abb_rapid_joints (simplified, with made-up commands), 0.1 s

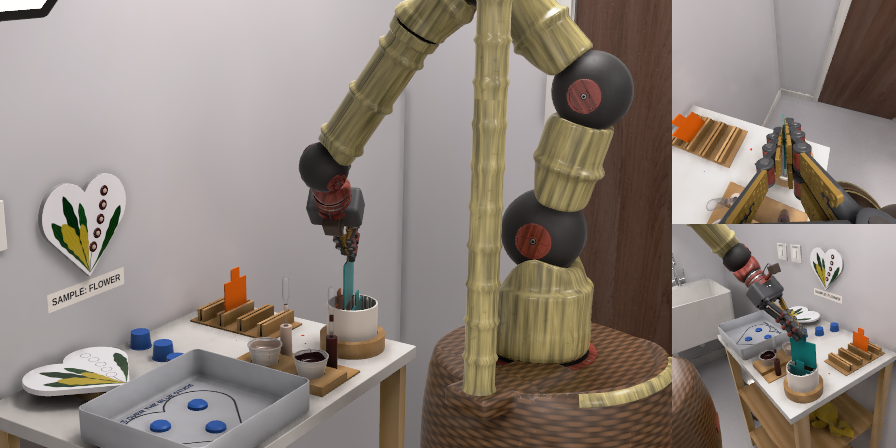R joints -27 -15 48 112 -68 48 -48, 484 16 201, 45 -55 -71, -77 -64 1, 2. Torso joints 254. Camera -980 1202 785, 75 -60 -28, -62 -79 0
MoveAbsJ [-26.9,-15.3,48.4,112.3,-68.3,48.0,-48.3], v10, fine, tool0;
g_MoveTo 2.0;
Set_torso [253.9];

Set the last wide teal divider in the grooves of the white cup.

MoveAbsJ [-26.9,-14.5,49.8,111.7,-69.6,47.4,-46.3], v60, fine, tool0;
g_MoveTo 0.0;
